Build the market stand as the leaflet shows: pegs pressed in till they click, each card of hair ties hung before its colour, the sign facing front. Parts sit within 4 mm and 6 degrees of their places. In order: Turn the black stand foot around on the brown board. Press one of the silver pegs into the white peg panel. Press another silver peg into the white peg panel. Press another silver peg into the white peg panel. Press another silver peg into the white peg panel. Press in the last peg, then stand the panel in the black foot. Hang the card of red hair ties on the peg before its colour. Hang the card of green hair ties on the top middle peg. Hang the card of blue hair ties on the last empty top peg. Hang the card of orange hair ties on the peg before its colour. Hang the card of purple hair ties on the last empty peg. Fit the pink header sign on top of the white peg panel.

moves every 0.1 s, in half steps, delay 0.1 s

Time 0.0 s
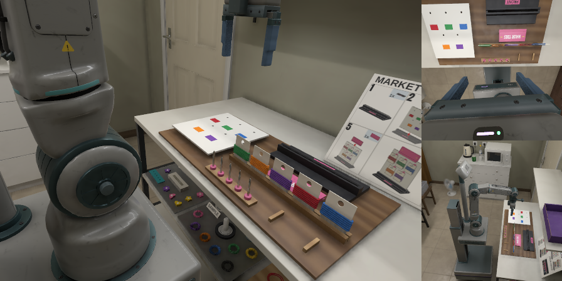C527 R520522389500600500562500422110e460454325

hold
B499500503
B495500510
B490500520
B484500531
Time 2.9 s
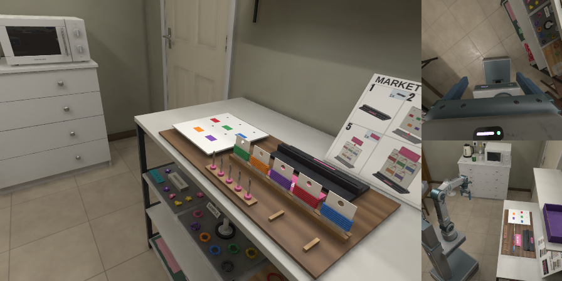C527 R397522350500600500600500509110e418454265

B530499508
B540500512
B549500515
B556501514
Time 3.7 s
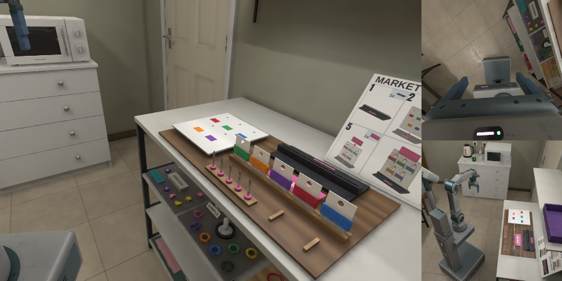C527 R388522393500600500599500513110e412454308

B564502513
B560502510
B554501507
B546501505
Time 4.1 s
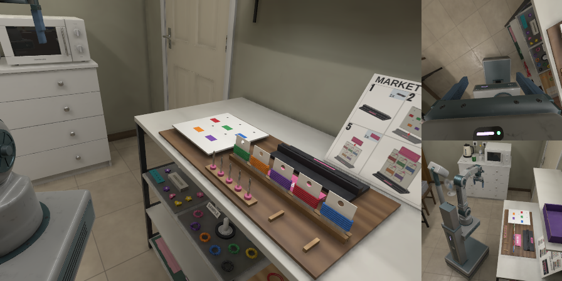C527 R382522415500600500599500516110e409454328

B537501505
B527501504
B515501501
B505501497
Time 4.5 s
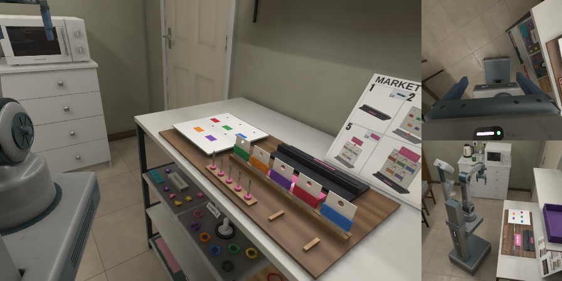C527 R378523430500600500598500518110e406454345

B500501489
B499501477
B500501464
R503500501 B500501453
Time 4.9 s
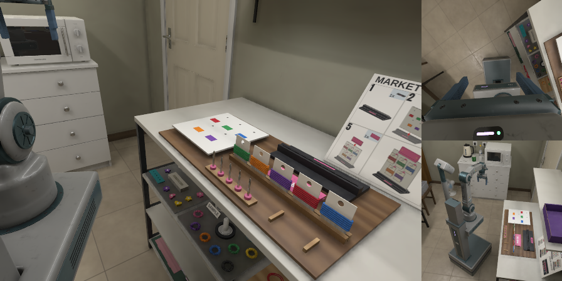C527 R382522431500600500599500514110e406454346

B500501444
B500501436
B500501430
B500501424
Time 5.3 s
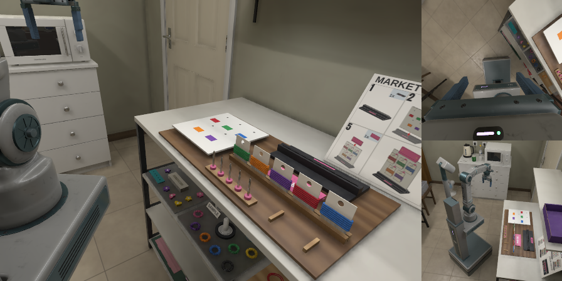C527 R399522434500600500600500497110e408454346

R502500499 B500501421
B500501420
B501501421
B501501425
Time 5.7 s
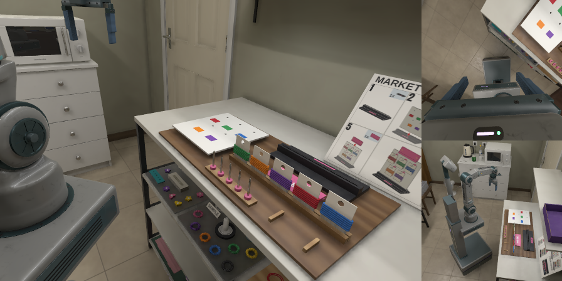C527 R424522433500600500596500474110e412454346

B500501430
B500501437
B500501446
B501501457
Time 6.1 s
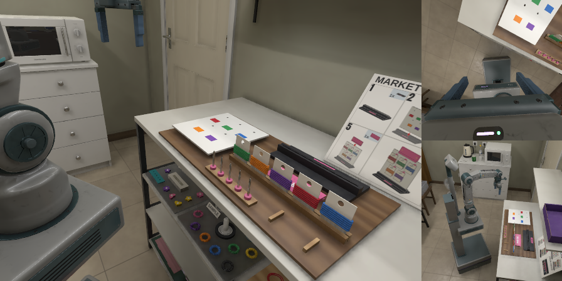C527 R444522428500600500589500455110e415454345

R498500501 B501501468
B501501480
B500501491
R498500501
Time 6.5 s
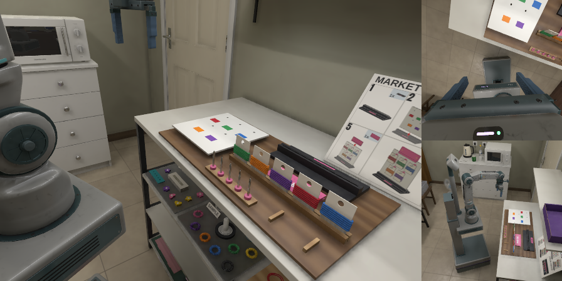C527 R452522425500600500585500447110e417454345

hold
hold
hold
hold
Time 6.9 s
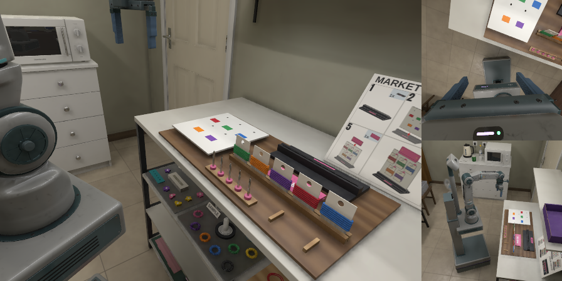C527 R452522425500600500585500447110e417454345

R526510503500492500495 B500500500
R557522507500484500487
R581534511500480500500
R591538513500476500493
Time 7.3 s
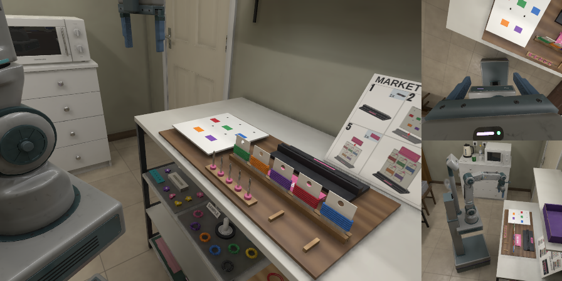C527 R460526426500600500589500454097e419454347

R595538511500474500500
R597538512502474499492
R595540511502474499500
R595538511500474500493
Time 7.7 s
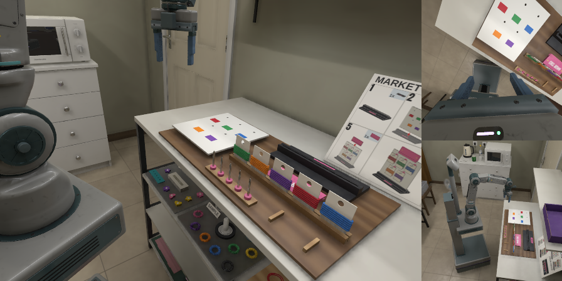C527 R480534428500600500596500472082e427455358

R597538508499474498500
R597538503501474497494
R597536497502474499500
R598534492500476500496
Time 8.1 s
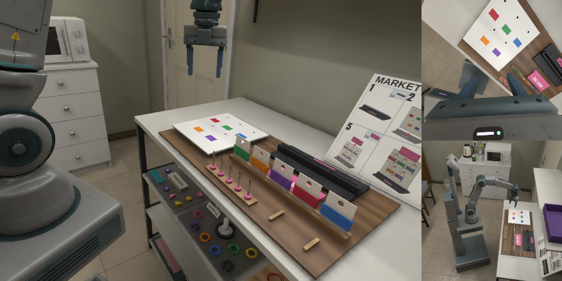C527 R501542429500600500600500491069e439459368

R600532486500476500500
R598530481502476499496
R595528475501476497500
R594528469501476497500
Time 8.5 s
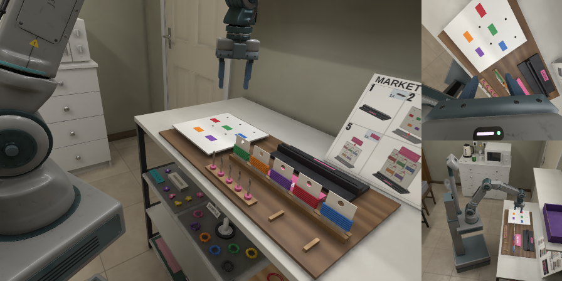C527 R522549425499600500600501509061e453466373

R594526465500476500500
R594524460500476500496
R592524457499478498500
R590524456501478497497
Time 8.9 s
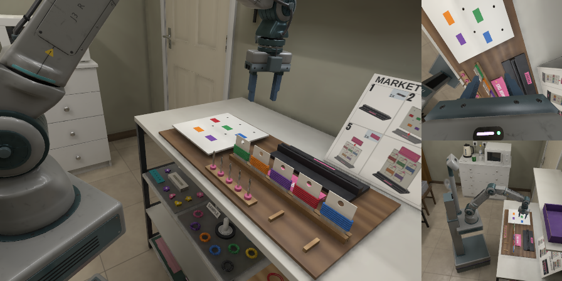C527 R542555417499600500596501527057e466473374

R590522456502478499500
R592522457500478500500
R592522457500478500500
R590524456499478498496
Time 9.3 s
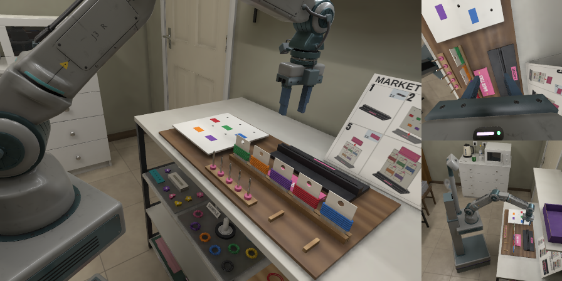C527 R564560406499600500590501545054e484487372

R588526457501478497500
R582530462502480499500
R552538474500488500500
R522544489
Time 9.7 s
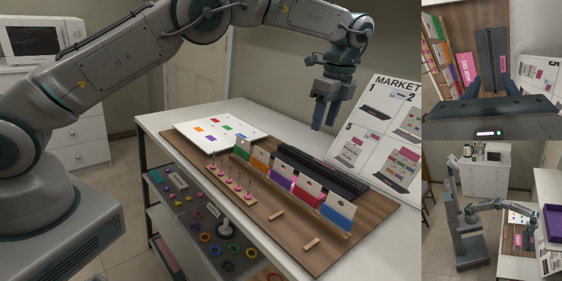C527 R579566398499600500583500556050e495500370

R503526501
R500510500
hold
hold
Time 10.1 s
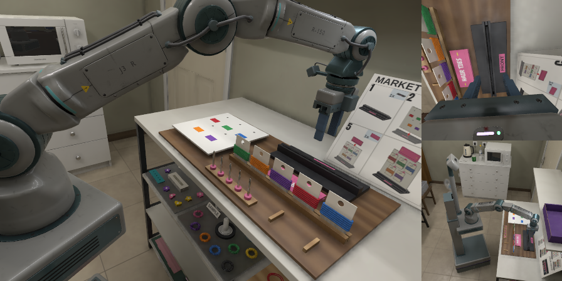C527 R580571398500600500583500556050e497504369

hold
hold
R498524501
R498550501
R498566501
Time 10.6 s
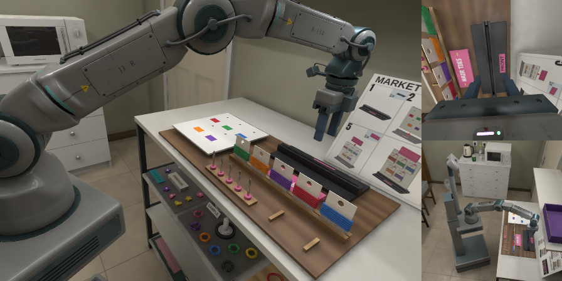C527 R580574398500600500583500556050e497504370

R497568499
R497568499
R499564498
R500554500
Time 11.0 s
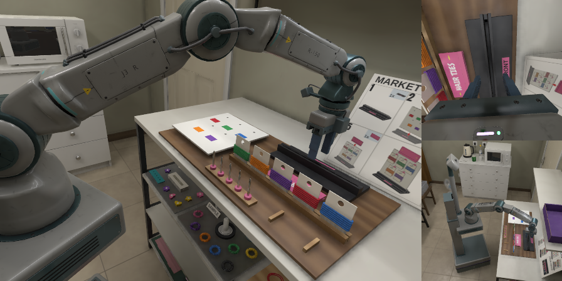C527 R580589398500600500583500556050e499508370

R500542500
R500522500
R500506500
hold
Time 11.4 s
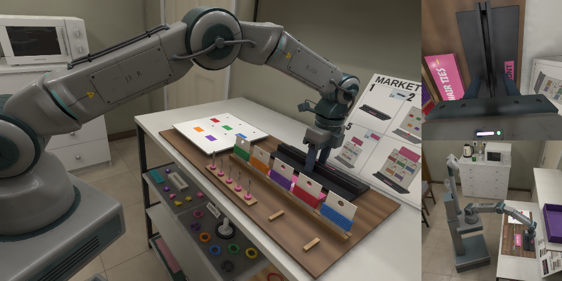C527 R580596398500600500583500556050e500510370

hold
hold
R500500500500500500460
R500500500500500500460
R500500500500500500460
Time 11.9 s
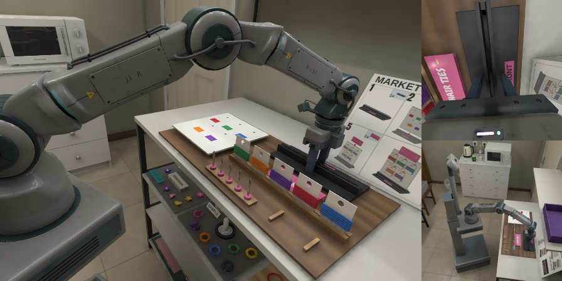C527 R580596398500600500583500556027e500510370

R500500500500500500490
R498484501500500500490
R496456500500500500490
R482426495
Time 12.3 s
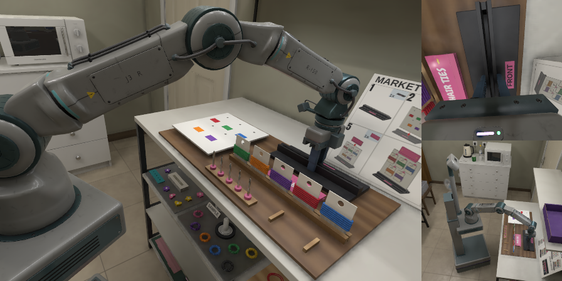C527 R579596398499600500582501557023e500510370

R462412490
R446412486
R442418486
R445428487
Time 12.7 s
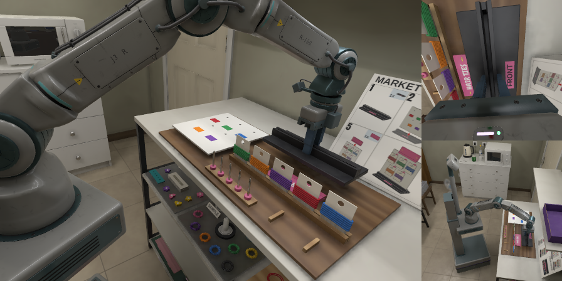C527 R571579396500600500583501556023e493496368

R454442487
R469458491500502500500
R487476495500508500500
R497490499500516500500
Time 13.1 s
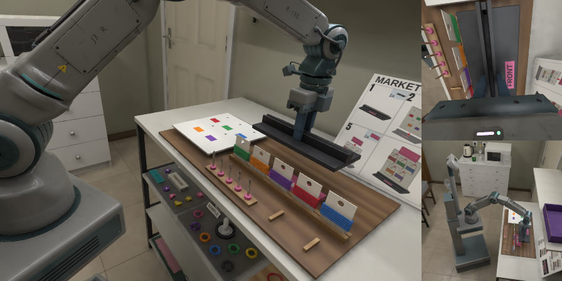C527 R562570394499600500583501555023e484484365

R500492500502526499500
R498492501502538499500
R497490499499548498500
R500492500500558500500
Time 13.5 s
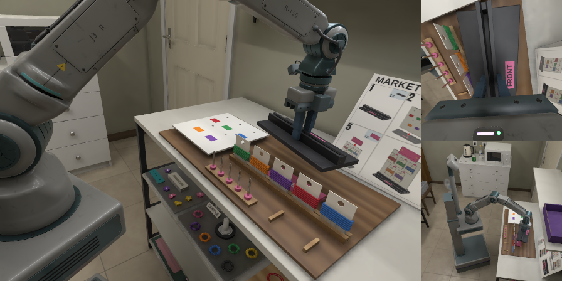C527 R562570394500600500594500534023e483483366

R500492500500566500500
R500492500500574500500
R498492501500580500500
R497492499500586500500
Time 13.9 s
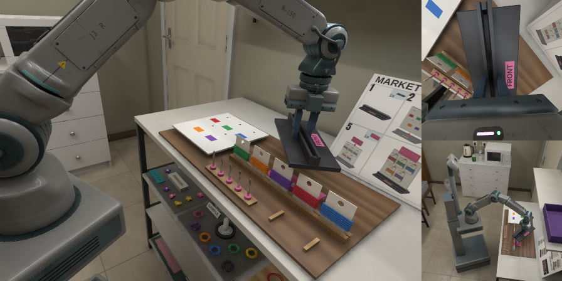C527 R563570394500600500598500482023e482484369

R499492498500592500500
R500492500500596500500
R498490501500596500500
R497490499500596500500
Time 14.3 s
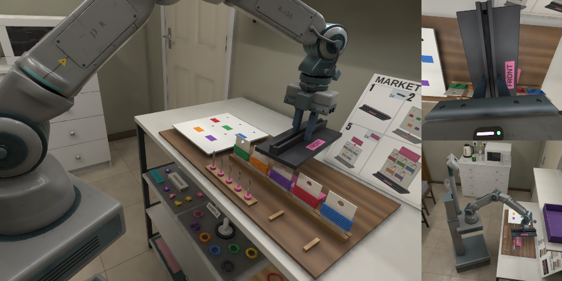C527 R563570394500600500563500422023e480484374

R499492498500596500500
R499494498500594500500e492508529
R499492498500590500500
R498490501500584500500
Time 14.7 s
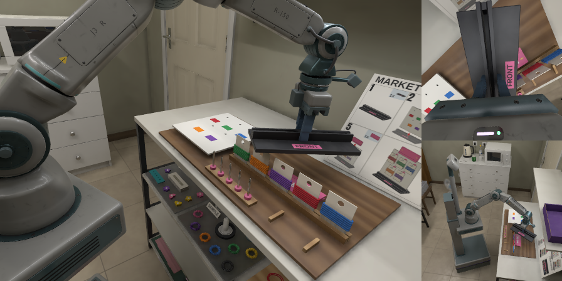C527 R563570394500600500495500400023e479486379

R499490498500578500500
R499492498500570500500
R497494499500562500500
R498492501500554500500
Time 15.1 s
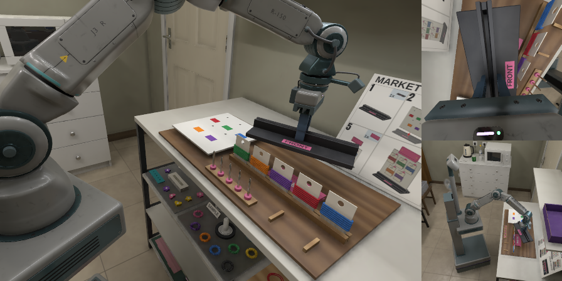C527 R563570394500600500441500419023e478487383

R499492498500544500500
R500492500500530500500
R499492498500520500500
R504500509500510500500
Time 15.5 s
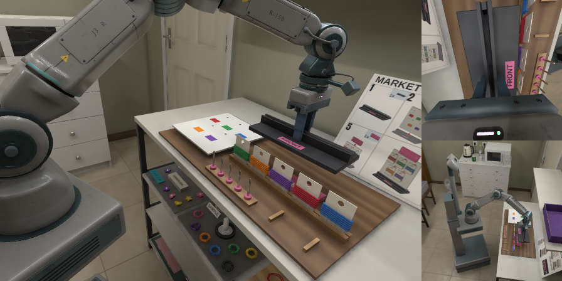C527 R563570394500600500420500440023e477488386

R516514523500504500500
R528530538
R534538546
R536540549500500500500
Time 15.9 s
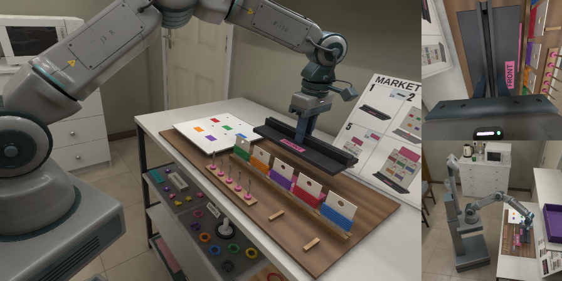C527 R567576399500600500418500443023e481493388

R536540549
R529544541
R520546526
R508544512
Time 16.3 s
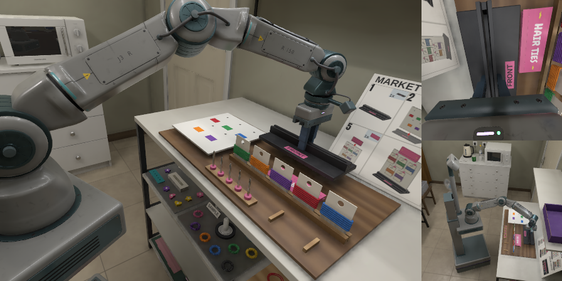C527 R574587409500600500418500443023e489507391

R502536504
R500524500
R499514498
R497504499
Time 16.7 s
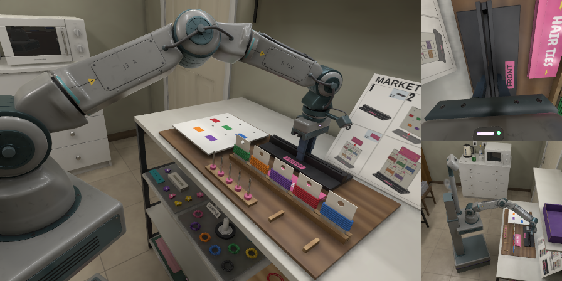C527 R575596410500600500418500443023e491513392

R497498499
hold
hold
R500492500500498500500
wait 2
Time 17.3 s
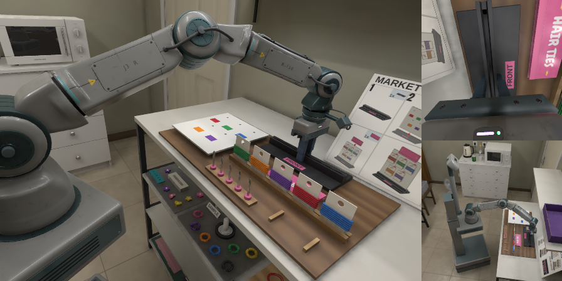C527 R575596410500600499418500443023e492514392

hold
hold
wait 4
R499498498500500500527
hold
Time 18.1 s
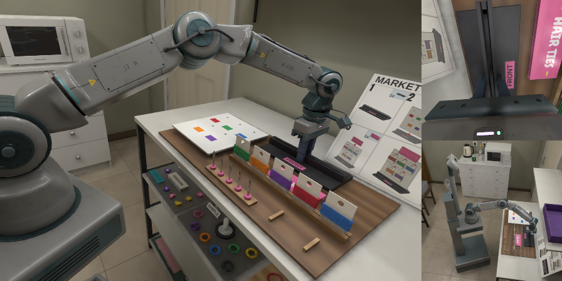C527 R575596410500600499419500442023e492514392

hold
R498504501
hold
hold
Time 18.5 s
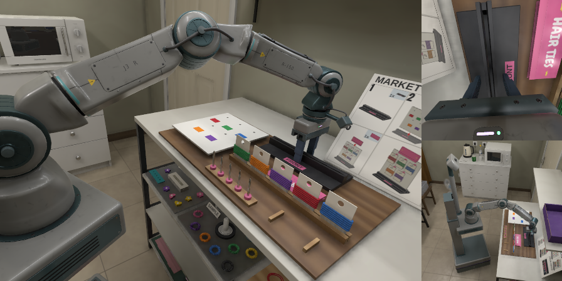C527 R575596410500600499418500442050e492514392

hold
R499472498502504499500
R497438499
R495408498
R487402497500500500497
